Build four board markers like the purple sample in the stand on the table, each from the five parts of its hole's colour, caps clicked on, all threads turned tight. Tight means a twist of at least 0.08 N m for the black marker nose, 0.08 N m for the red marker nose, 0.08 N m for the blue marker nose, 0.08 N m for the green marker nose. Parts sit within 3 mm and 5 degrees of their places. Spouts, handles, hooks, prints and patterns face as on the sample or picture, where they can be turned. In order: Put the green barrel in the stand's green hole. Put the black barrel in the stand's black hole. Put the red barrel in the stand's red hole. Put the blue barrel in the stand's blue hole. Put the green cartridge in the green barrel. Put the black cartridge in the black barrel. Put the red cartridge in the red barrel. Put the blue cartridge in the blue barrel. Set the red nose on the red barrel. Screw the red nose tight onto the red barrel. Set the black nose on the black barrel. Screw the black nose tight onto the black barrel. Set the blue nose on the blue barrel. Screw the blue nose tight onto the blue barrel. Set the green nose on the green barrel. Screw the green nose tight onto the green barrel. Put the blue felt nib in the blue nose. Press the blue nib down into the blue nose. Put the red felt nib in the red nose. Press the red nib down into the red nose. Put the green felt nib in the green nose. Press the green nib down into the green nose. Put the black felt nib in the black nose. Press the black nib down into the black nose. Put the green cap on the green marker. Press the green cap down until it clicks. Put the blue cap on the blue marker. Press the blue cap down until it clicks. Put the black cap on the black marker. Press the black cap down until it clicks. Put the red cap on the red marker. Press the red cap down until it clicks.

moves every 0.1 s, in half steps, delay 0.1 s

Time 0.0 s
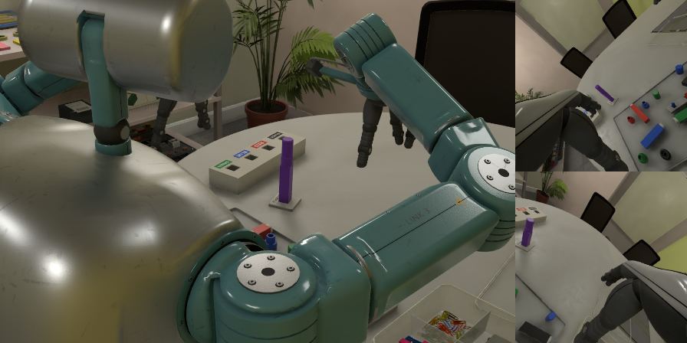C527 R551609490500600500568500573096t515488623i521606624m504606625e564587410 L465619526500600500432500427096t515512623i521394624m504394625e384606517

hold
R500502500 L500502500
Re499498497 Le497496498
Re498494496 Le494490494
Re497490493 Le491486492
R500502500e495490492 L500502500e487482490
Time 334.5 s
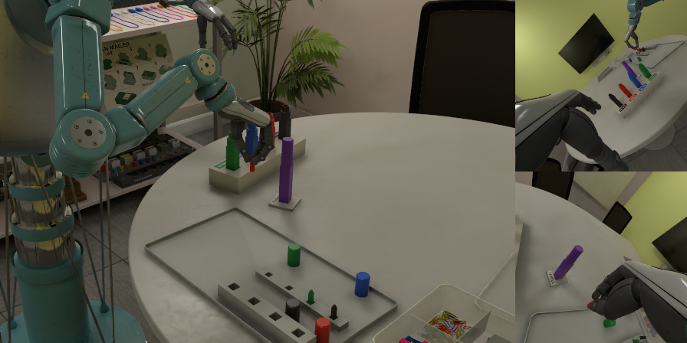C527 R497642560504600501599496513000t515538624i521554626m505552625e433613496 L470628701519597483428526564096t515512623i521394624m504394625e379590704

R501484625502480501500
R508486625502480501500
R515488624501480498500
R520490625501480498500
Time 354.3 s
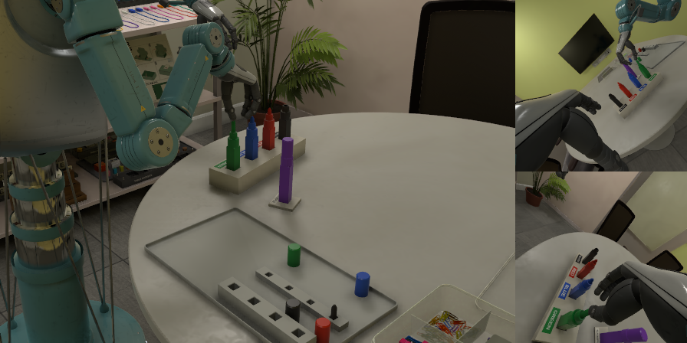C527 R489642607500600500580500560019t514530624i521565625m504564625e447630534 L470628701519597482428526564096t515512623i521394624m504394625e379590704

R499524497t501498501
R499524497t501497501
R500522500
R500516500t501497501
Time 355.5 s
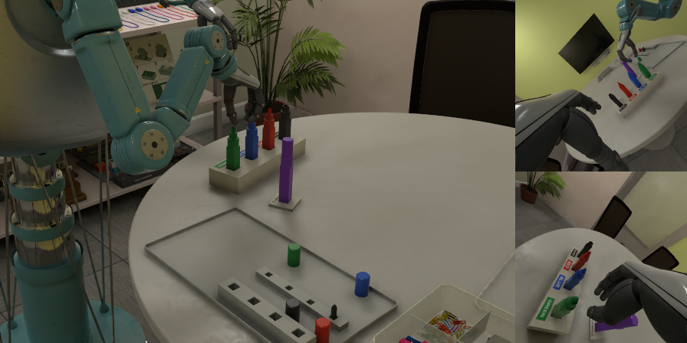C527 R492640594500600500583500555022t516528625i521565625m504564625e443627520 L470628701519597482428526564096t515512623i521394624m504394625e379590704

R527500371500520500500
R525502370500522500500
R527506371498524499500
R530508371498526499500
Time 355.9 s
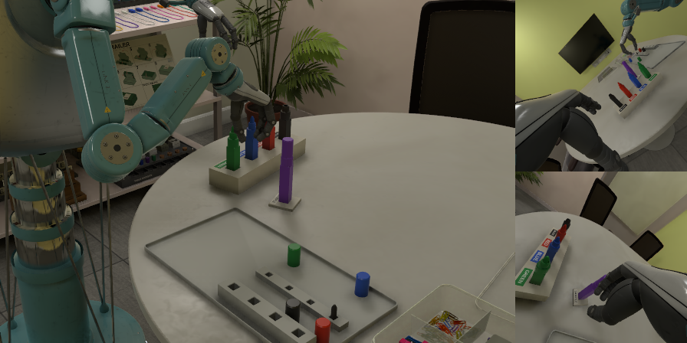C527 R498641563500600500592500540021t516529625i521565625m504564625e431620504 L470628701519596482428526564096t515512623i521394624m504394625e379590704

R532510372498526499500
R536512372498526499500
R539516374498528499500
R543518376500528500500
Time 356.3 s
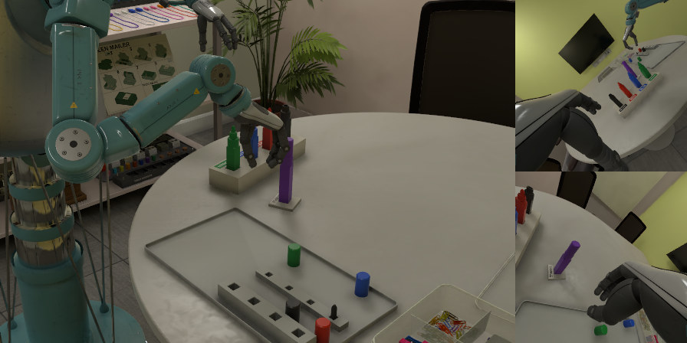C527 R505643539500600500597500524021t516529625i521565625m504564625e421617498 L470628701519597482428526564096t515512623i521394624m504394625e379591704

R548520379498528499500
R552522380497526501500
R556524382498526499500
R558528386498526499500
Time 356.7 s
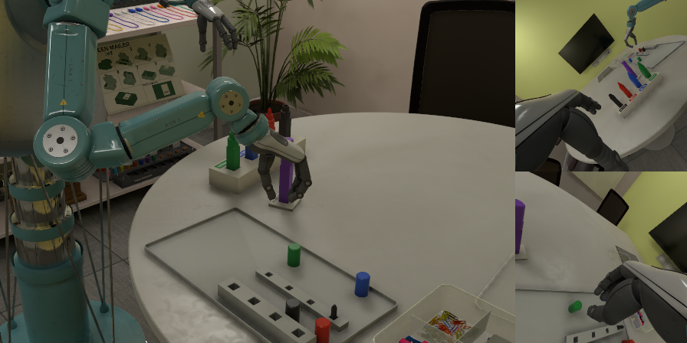C527 R515647513499600500600501504021t516529625i521565625m504564625e423615496 L470628701519597482428526564096t515512623i521394624m504394625e379590704

R559534388498524499500
R558540390498522499500
R555550398498520499500
R551556409498516499500
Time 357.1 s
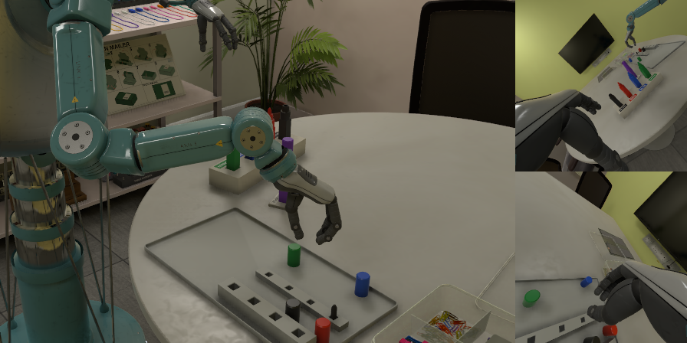C527 R527655488500600501599500487021t516529625i521565625m504564625e433613496 L470628701519597482428526564096t515512623i521394624m504394625e379590704

R537556431498512499500
R524552456498510499500
R514544478
R507534493498504499500
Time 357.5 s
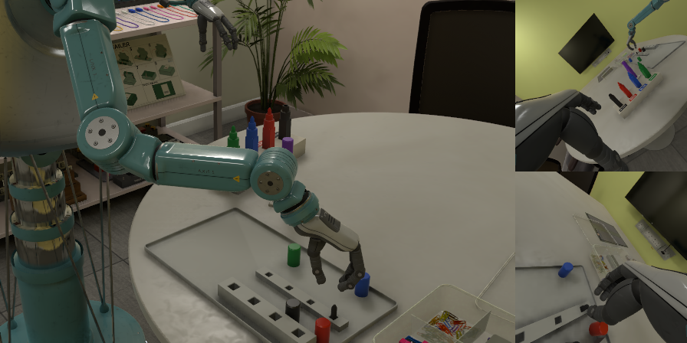C527 R534666475500600501598500478021t516529625i521565625m504564625e441612498 L470628701519597482428526564096t515512623i521394624m504394625e379590704

R503520499
hold
hold
hold
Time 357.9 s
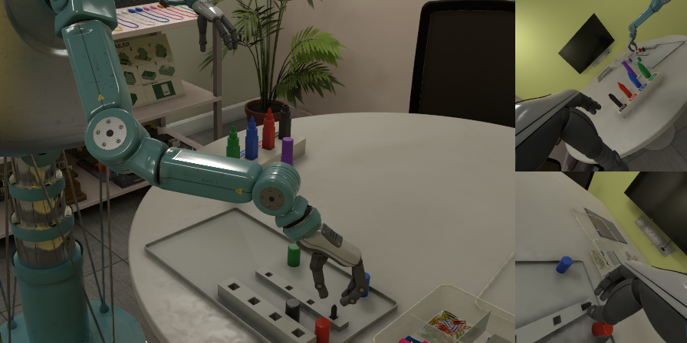C527 R534670475500600500597500477021t516529625i521565625m504564625e442612499 L470628701519597482428526564096t515512623i521394624m504394625e379590704

hold
R502508501
R502518501499498502500
R501524503
R500524500
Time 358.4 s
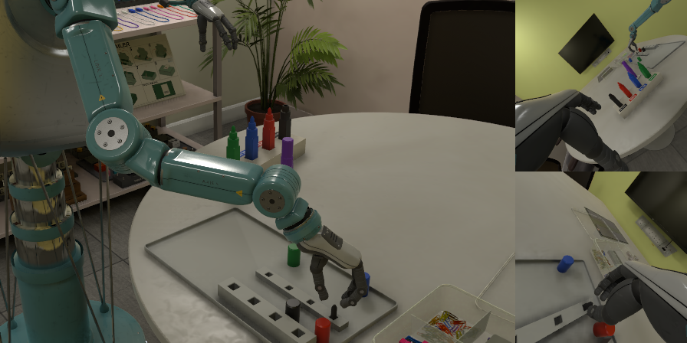C527 R534672475499600500598501478021t516529625i521565625m504564625e443613500 L470628701519597482428526564096t515512623i521394624m504394625e379590704

R500522500
R500518500
hold
hold
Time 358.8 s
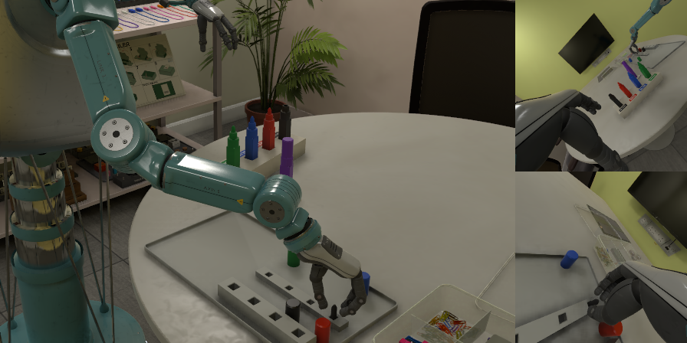C527 R534677475499600500598501478021t516529625i521565625m504564625e444613501 L470628701519597482428526564096t515512623i521394624m504394625e379590704

hold
Rt499506500i500496500m500496500
hold
Rt500506500i500495500m500495500
Rt500506500i500495500m500495500
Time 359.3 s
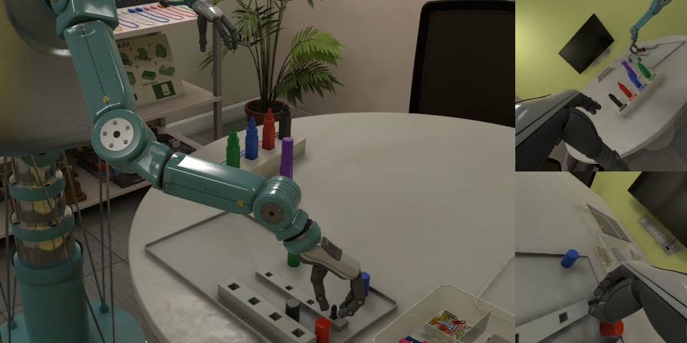C527 R534677475499600500598500478013t515533625i521561625m504561625e444613501 L470628701519597482428526564096t515512623i521394624m504394625e379590704

Rt500505500i500495500m500495500
Rt500505500i500495500m500495500
Rt500501500i500498500m500495500
Ri500500499m500495500
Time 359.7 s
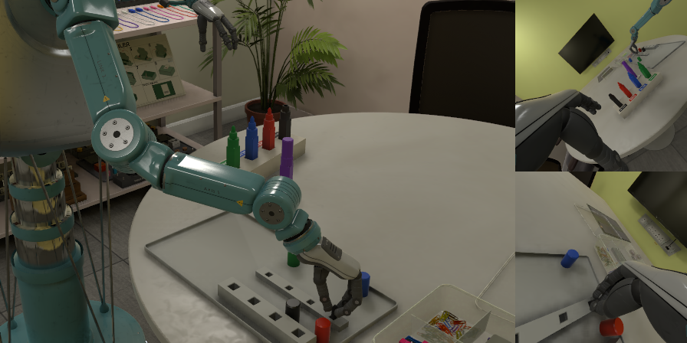C527 R534676475499600500598500478004t515538625i521557626m504555625e444613501 L470628701519597482428526564096t515512623i521394624m504394625e379590704

Rt500507498i500497499m500500499
Rt501512497i500494499m500500499
Ri499494498m500499498
Rt501508497m500496498
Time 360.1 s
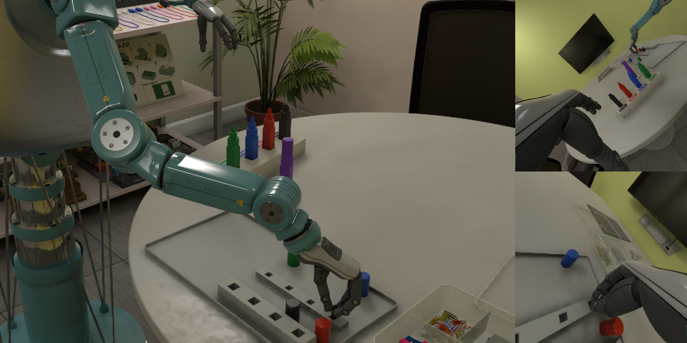C527 R534676475499600500598500478001t515540625i522556626m504555626e444613501 L470628701519597482428526564096t515512623i521394624m504394625e379590704

R500492500i499494497
R500476500
R501458514500498500500i500494498m500498499
R504444540500494500500
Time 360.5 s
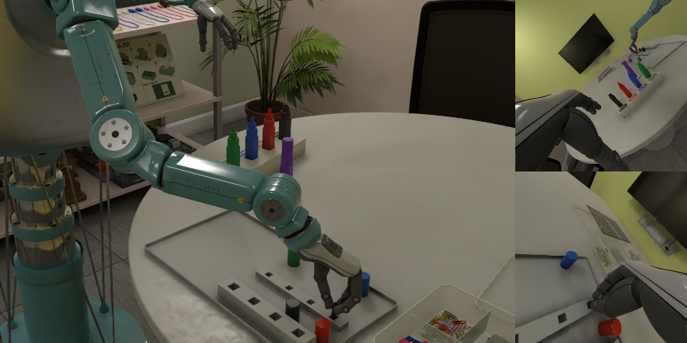C527 R534673475499600500598500478001t515539625i521556625m504554625e443613500 L470628701519597482428526564096t515512623i521394624m504394625e379590704

R507440570501488498500
R509446600501484498500t501509497i499493498
R512456615500480500500t501510497m501497499
R517462623502478501500t501511497i499492498
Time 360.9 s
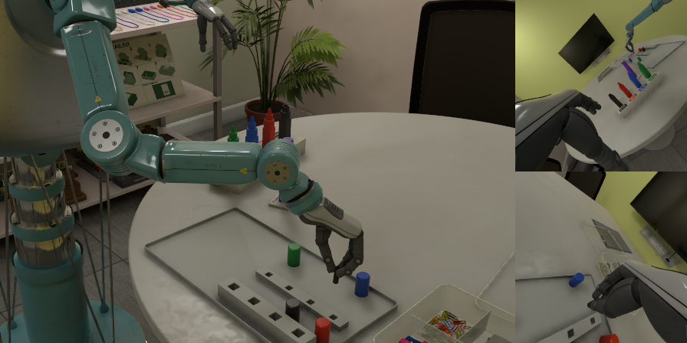C527 R536661492501600499599499487001t515539624i521556625m504554625e440614500 L470628701519597482428526564096t515512623i521394624m504394625e379590704

R517468625503478499500i499492497
R517472625501476498500
R515474624501474498500m500496498
R515476624503472499500
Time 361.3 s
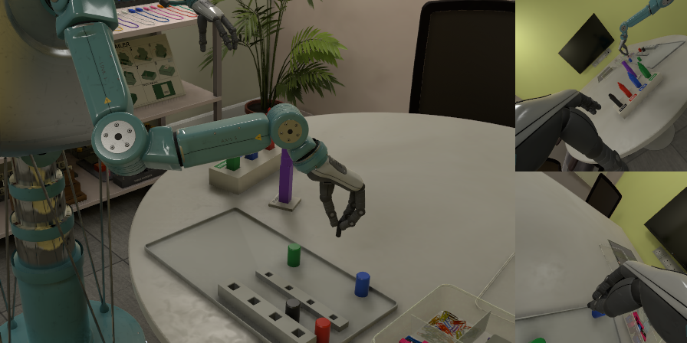C527 R540654522501600500600499507000t515540625i521556625m504554625e446615504 L470628701519597482428526564096t515512623i521394624m504394625e379590704

R512478627503472499500
R507480626503472499500
R502480628501470498500
R496480626501470498500
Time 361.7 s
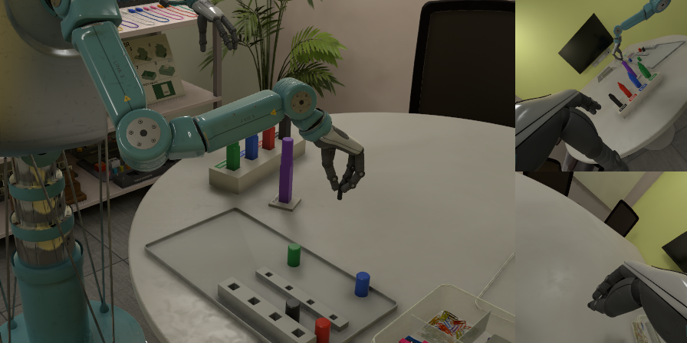C527 R542650546502600501597498525000t515540625i521555625m504554625e454616511 L470628701519597483428526564096t515512623i521394624m504394625e379590704

R491482626503470499500
R485484624503470499500
R479484626503470499500
R475486625501470498500
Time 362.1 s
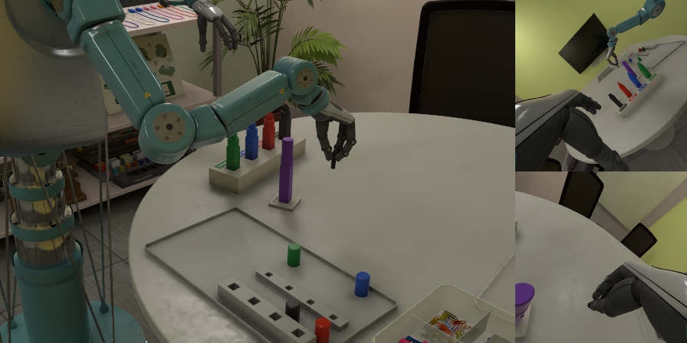C527 R540646573502600502589497546000t515540625i521555625m504554625e462616521 L470628701519597483428526564096t515512623i521394624m504394625e379590704

R469486624501470498500
R464486624503472499500e518512567
R463488622503472499500
R461490621503474499500
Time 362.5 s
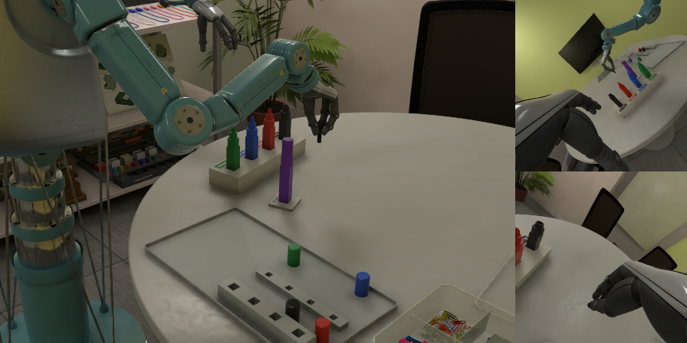C527 R533643600503600503577496564000t515540625i521555625m504554625e467618535 L470628701519597483428526564096t515512623i521394624m504394625e379591704

R459490620501476498500
R459490620501476498500
R460492619503478499500
R463494614503482499500i500492497m500498499
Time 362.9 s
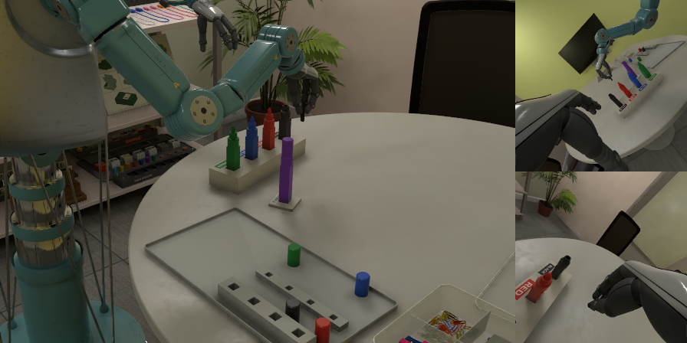C527 R524641626503600504564495577000t515540625i521555625m504554625e469618552 L470628701519597483428526564096t515512623i521394624m504394625e379590704

R469498601501486498500
R478500582501488498500
R486504562501492498500
R492508540502494501500
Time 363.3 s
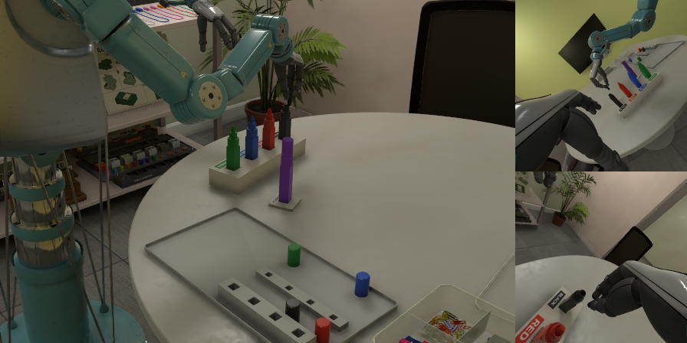C527 R519641646503600505556494583000t515540625i521555625m504554625e469616565 L470628701519597482428526564096t515512623i521394624m504394625e379590704

R496510521
R499504509
hold
hold
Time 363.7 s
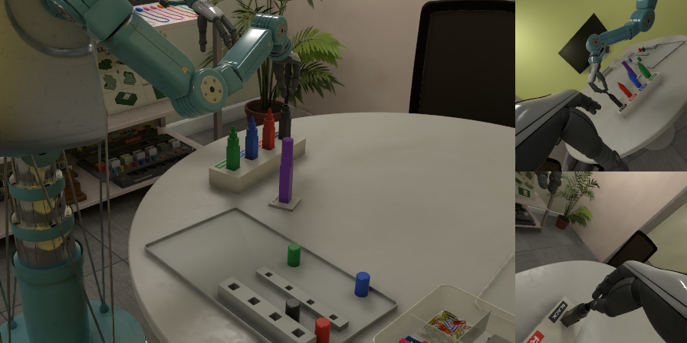C527 R518642650503600505554494584000t515540625i522555625m504554625e469615567 L470628701519597482428526564096t515512623i521394624m504394625e379591704

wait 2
R499500497498500499500
R498500496496500500500
R497500498496500500500
R497500501
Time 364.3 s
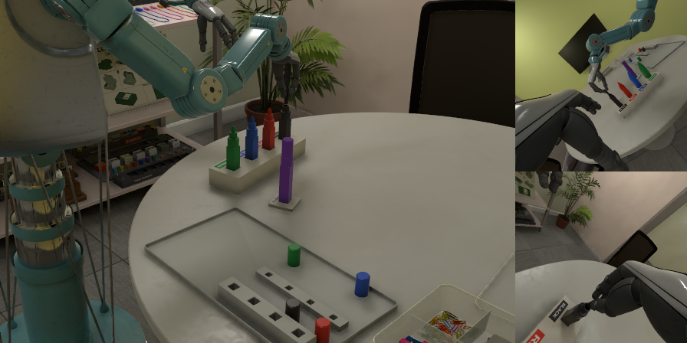C527 R517642650503600503554496584000t515540625i522555625m504554625e469615567 L470628701519597482428526564096t515512623i521394624m504394625e379591704

R497504501
R500506500
R500508500
R500510500
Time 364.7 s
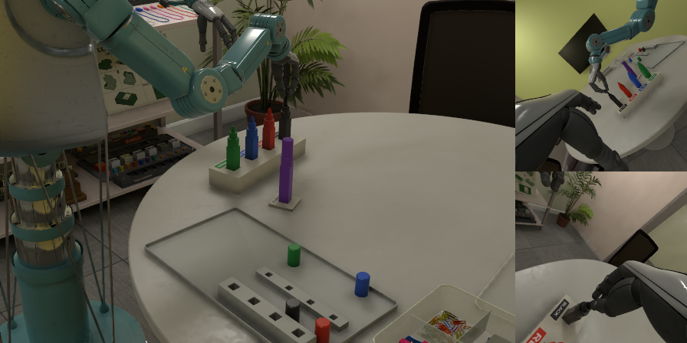C527 R517643650503600503554496584000t515540625i522555625m504555625e469615567 L470628701519597482428526564096t515512623i521394624m504394625e379591704

R500512500
R500512500i499491496
R500512500
Rt501512496i499493498
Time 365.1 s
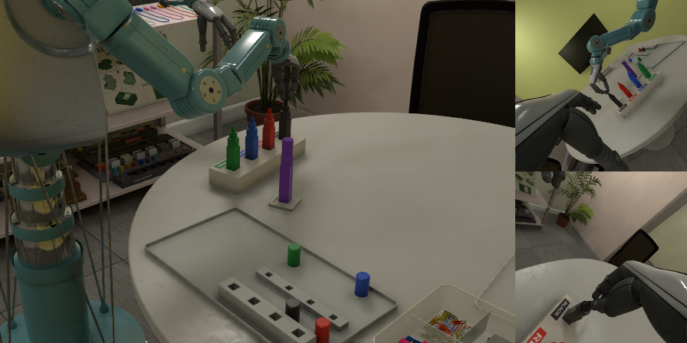C527 R517645650503600503554495584000t515540625i521555625m504554625e469616567 L470628701519597482428526564096t515512623i521394624m504394625e379590704

hold
R500500500
hold
hold
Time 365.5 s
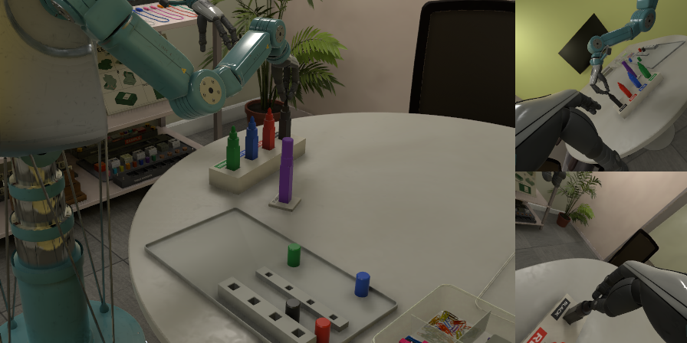C527 R517645650503600503554496584000t515540625i521556626m504555625e469616567 L470628701519597482428526564096t515512623i521394624m504394625e379591704

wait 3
R501502498t501509497i499494498
Rt501501499i500500499m500503500
Rt501492500i500507500m500508500
R500500500t500489500i500509500m500508500
R500486500t500489500i500508500m500507500
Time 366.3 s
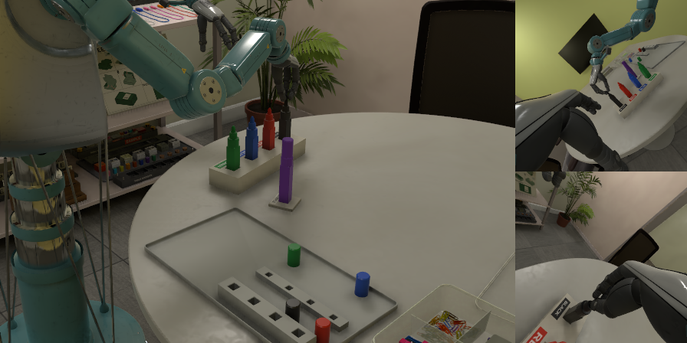C527 R517645650503600503554496584008t515536624i521560626m504560625e469616567 L470628701519597482428526564096t515512623i521394624m504394625e379591704

R500472500t500495500i500503500
R500468500
R500472500
R500482500
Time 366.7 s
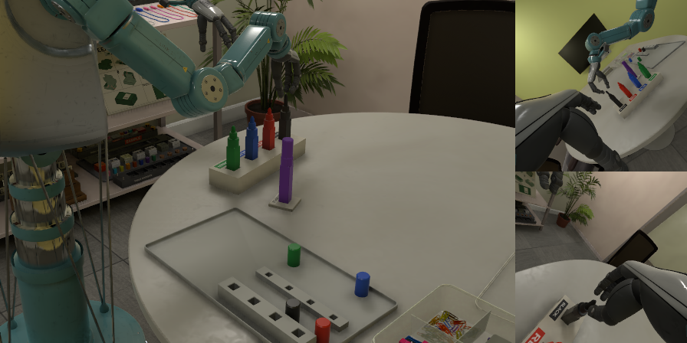C527 R517640650503600503554496584021t515529624i521565626m504565625e470614568 L470628701519597482428526564096t515512623i521394624m504394625e379591704

hold
hold
hold
hold
R512504519496500502500
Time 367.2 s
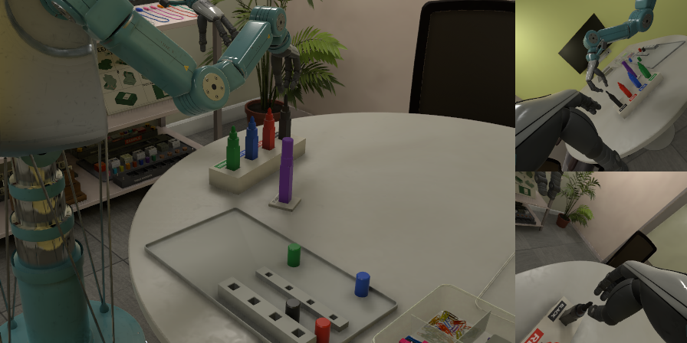C527 R517638650503600503554496584021t515529624i521565626m504565625e470614568 L470628701519597482428526564096t515512623i521394624m504394625e379591704

R523506535494500506500
R518510528
R506512509499500502500
R501510498
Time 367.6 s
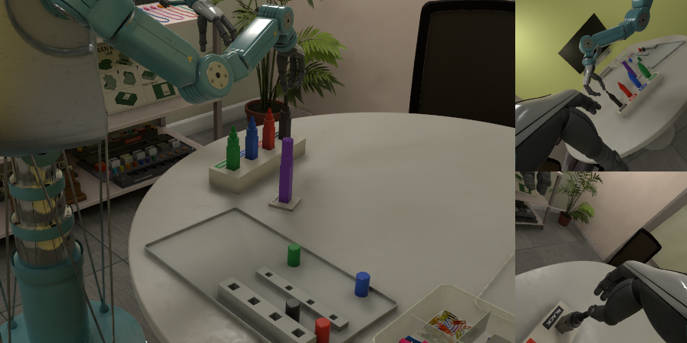C527 R520640654500600500554500584021t515529624i521565626m504565625e472610574 L470628701519597482428526564096t515512623i521394624m504394625e379591704

R498508499
R500508500
R500508500
R501512498
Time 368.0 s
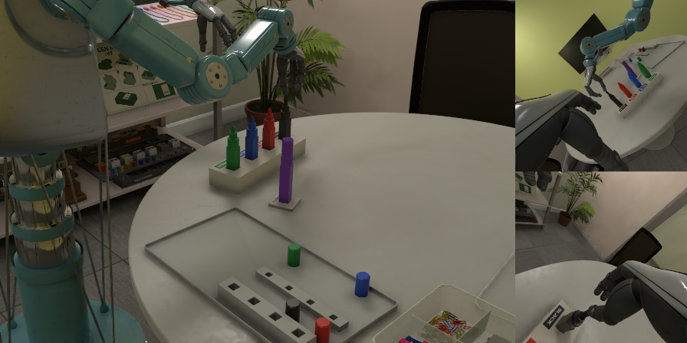C527 R520641654500600500554500584021t515529624i521565626m504565625e471610574 L470628701519597482428526564096t515512623i521394624m504394625e379590704

R501518498
R499522497
R499526497
R499528497t500497501
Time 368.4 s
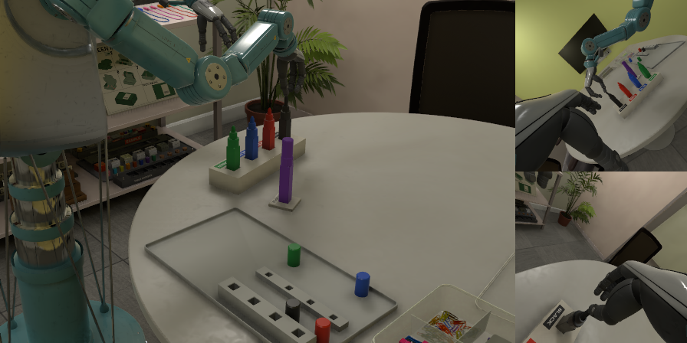C527 R520643654501600501554499584018t515532624i521565626m504565625e471611574 L470628701519597482428526564096t515512623i521394624m504394625e379590704

R499530497
Rt500495501
hold
Rt500494502
Rt500494502
Rt500494502
